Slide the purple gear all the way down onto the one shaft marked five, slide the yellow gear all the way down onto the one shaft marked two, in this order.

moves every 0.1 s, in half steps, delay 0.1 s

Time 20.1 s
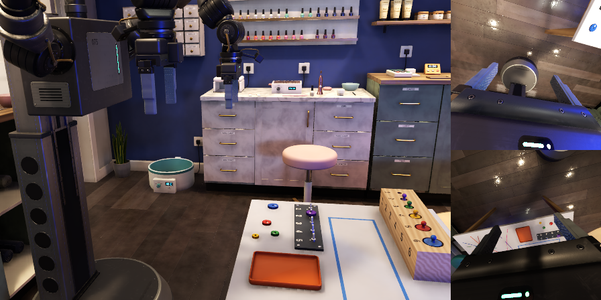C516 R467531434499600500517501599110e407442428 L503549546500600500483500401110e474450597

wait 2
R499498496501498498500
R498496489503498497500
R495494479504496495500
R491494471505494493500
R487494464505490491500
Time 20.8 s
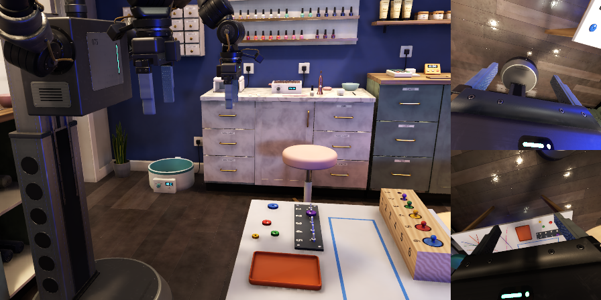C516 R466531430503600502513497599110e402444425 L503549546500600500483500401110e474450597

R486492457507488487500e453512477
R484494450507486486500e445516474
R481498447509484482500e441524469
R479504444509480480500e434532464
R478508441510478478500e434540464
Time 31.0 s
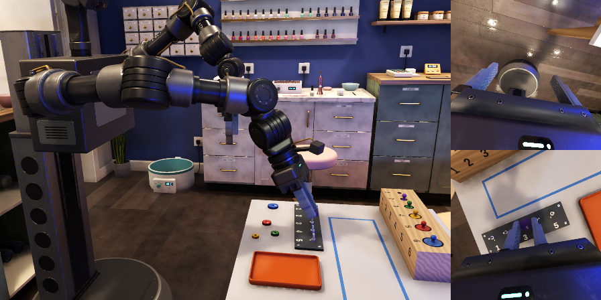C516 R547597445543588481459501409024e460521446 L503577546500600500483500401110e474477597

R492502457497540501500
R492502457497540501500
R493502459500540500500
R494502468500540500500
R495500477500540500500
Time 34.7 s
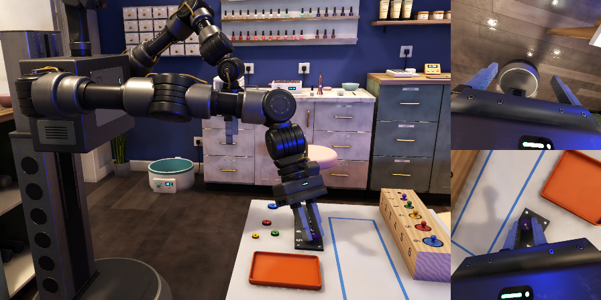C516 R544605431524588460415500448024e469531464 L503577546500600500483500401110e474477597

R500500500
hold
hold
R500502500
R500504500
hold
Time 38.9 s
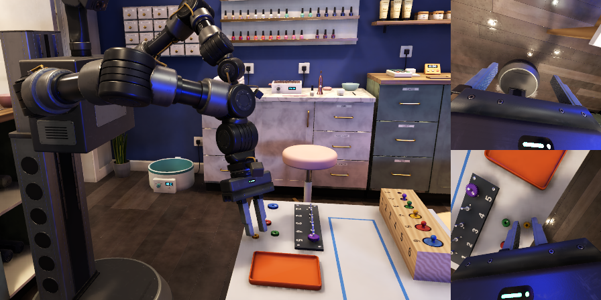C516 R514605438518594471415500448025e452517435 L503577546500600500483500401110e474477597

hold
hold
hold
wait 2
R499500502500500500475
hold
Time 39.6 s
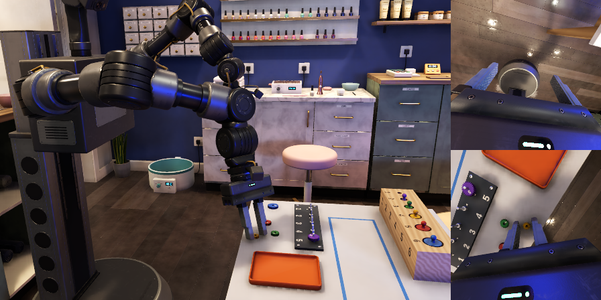C516 R514607438518594471415500448025e452518435 L503577546500600500483500401110e474477597

hold
R500500500
R500494500
R500486500
R500472500500492500500
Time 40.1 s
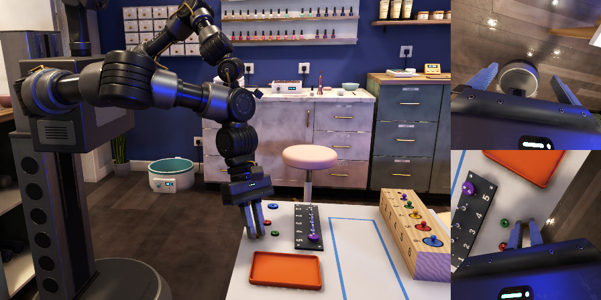C516 R514606439518594471415500448015e452518435 L503577546500600500483500401110e474477597

R500462500500478500500
R499462502500468500500
R503470503500464500500
R512482508500462500500
R523490514499462502500
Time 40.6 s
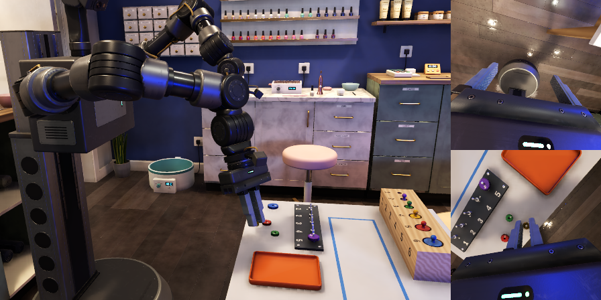C516 R515598439525594476429500429015e447512431 L503577546500600500483500401110e474477597

R534496523500464500500
R545498529500464500500
R554498534500464500500
R563498539500464500500e532498541
R571500544501464498500
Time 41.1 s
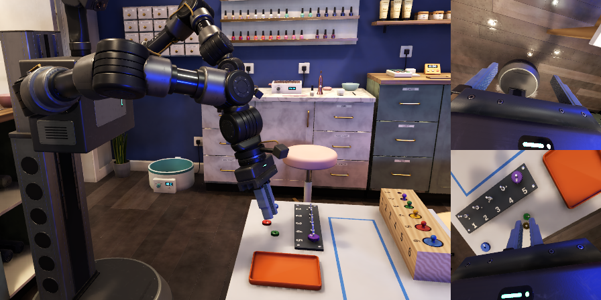C516 R526597446530594485456500410015e452512437 L503577546500600500483500401110e474477597

R580502549499462497500
R581504552499462497500
R576502548500464500500
R564500540500464500500
R547498529499464497500
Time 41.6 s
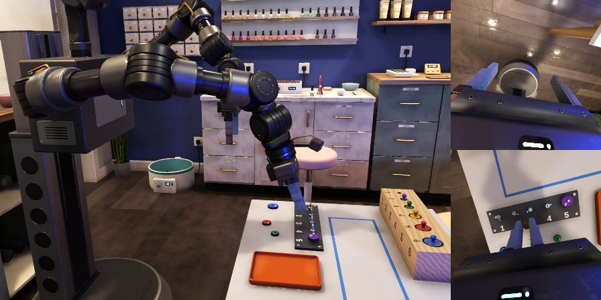C516 R546598458533594496489500401015e464517455 L503577546500600500483500401110e474477597

R528502518499468497500
R512508508501476498500
R503510503502486501500
R500508500500492500500
R500504500500494500500
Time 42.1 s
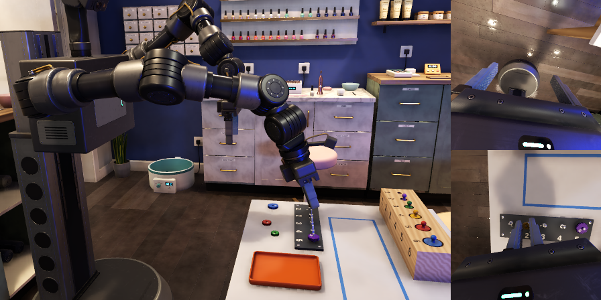C516 R551599462534594504511500401015e466519459 L503577546500600500483500401110e474477597

hold
hold
hold
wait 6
R498502499
R498504499
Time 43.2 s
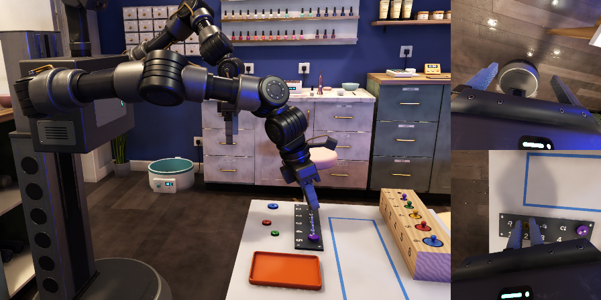C516 R551600462534594505513500401015e466519459 L503577546500600500483500401110e474477597

R498504499
R500504500
hold
hold
R497500501
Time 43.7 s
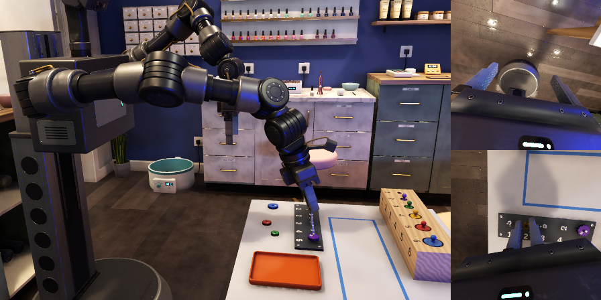C516 R551601461534594505513500401015e466520458 L503577546500600500483500401110e474477597

hold
R500502500
R500504500
R500510500
R500514500
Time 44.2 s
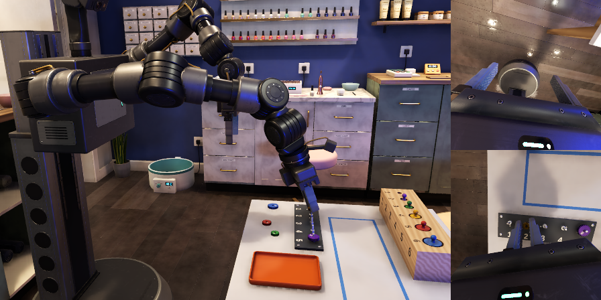C516 R551602462534594505513500401015e466520458 L503577546500600500483500401110e474477597

R500512500
R500508500
R500508500
R500506500
hold
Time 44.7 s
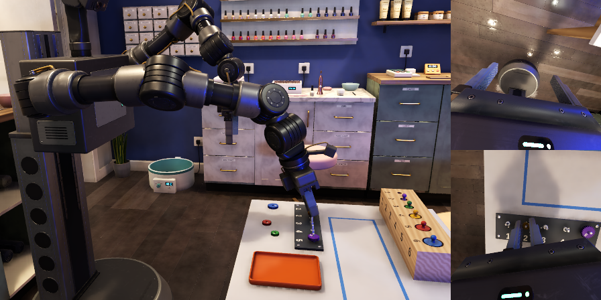C516 R551604462534594505513500401015e466522458 L503577546500600500483500401110e474477597

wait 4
R500504500500502500516
hold
hold
R500502500
hold
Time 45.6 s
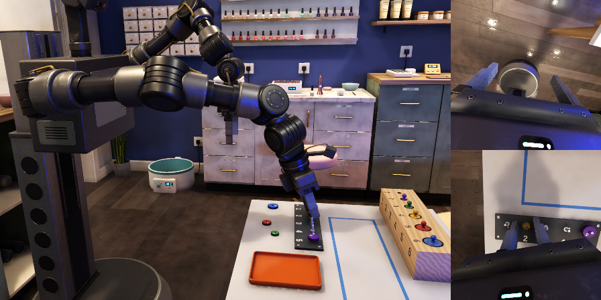C516 R551604461534594504512500401031e466522458 L503577546500600500483500401110e474477597

hold
R499490502
R500476500
R497452501
R493428502
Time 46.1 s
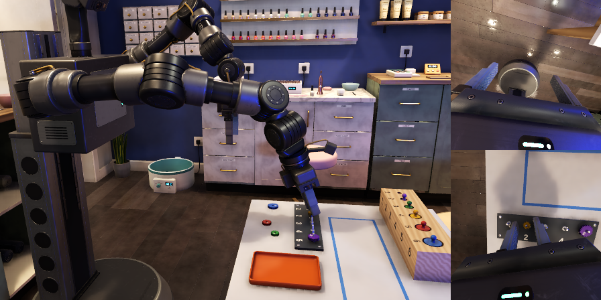C516 R551600462534594504512500401031e465519458 L503577546500600500483500401110e474477597

R485410507
R471408515
R468424518
R471448515
R482472509499500502500
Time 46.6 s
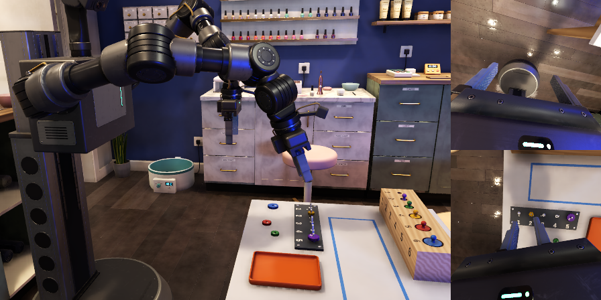C516 R545579465535594504512500401031e460504453 L503577546500600500483500401110e474477597

R492488504
hold
hold
hold
hold
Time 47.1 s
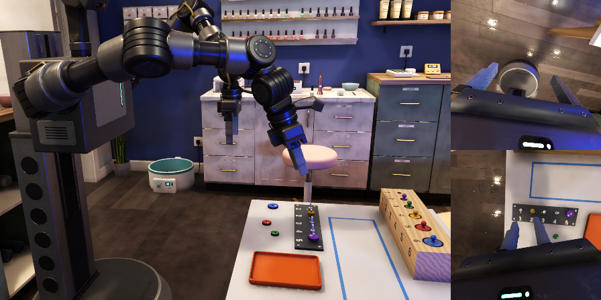C516 R544578465534594504512500401031e459503453 L503577546500600500483500401110e474477597

hold
hold
hold
hold
hold
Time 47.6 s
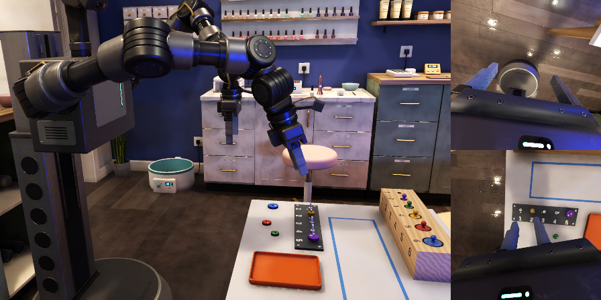C516 R544578465534594504512500401031e459503453 L503577546500600500483500401110e474477597

done
